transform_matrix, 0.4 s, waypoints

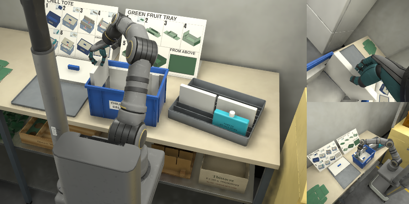R 466 267 1077, -3 -4 -100, -9 100 -3, 13, tips 14 28 104, 18 54 104, 3 53 103. Base. Camera -670 -269 1885, 75 19 -63, 27 -96 2
matrix: -0.996 -0.088 -0.025 0.466 -0.087 0.996 -0.035 0.267 0.028 -0.033 -0.999 1.077; gripper: 0.013; thumb: 0.014 0.028 0.104; index: 0.018 0.054 0.104; middle: 0.003 0.053 0.103
base: 0.000 0.000 0.000

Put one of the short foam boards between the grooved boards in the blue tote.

matrix: -0.996 -0.088 -0.023 0.466 -0.087 0.996 -0.035 0.270 0.026 -0.033 -0.999 1.050; gripper: 0.000; thumb: 0.014 0.046 0.097; index: 0.018 0.045 0.101; middle: 0.004 0.045 0.099
